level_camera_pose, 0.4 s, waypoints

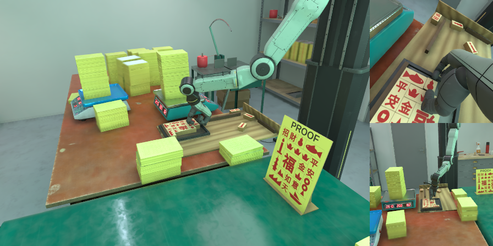R 38 628 1247, -30 95 9, 91 26 31, 18, tips 22 30 128, 23 81 130, 8 53 77, -14 51 69. Base. Camera 1439, -2 44 90, 100 4 0
R509657562470595509591526531018t500500500i500500500m500500500r500500500 B500500500

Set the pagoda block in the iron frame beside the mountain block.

R510653562470595509592526531019m500499510r501498509
